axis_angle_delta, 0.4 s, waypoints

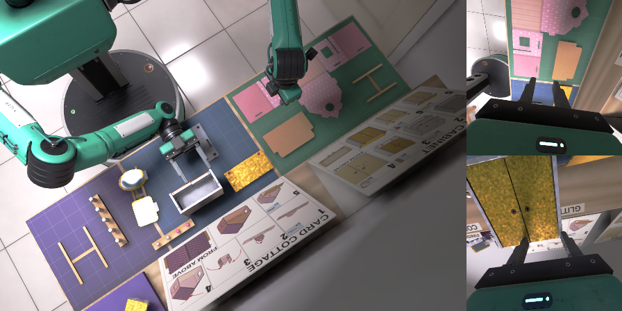R 608 140 142, 100 2 4, -2 100 0, 68. L 549 459 197, 0 0 -100, 100 -3 0, 36. Base. Camera 821 137 1288, -17 10 -98, 53 85 0

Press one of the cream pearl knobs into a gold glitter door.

right position: -1.1 -0.1 0.0; rotation: -0.84 0.54 0.00 1.1
left position: 1.5 -3.9 0.0; rotation: -0.79 0.28 0.55 0.1; gripper: 3.3
base: 0.0 0.0 0.0
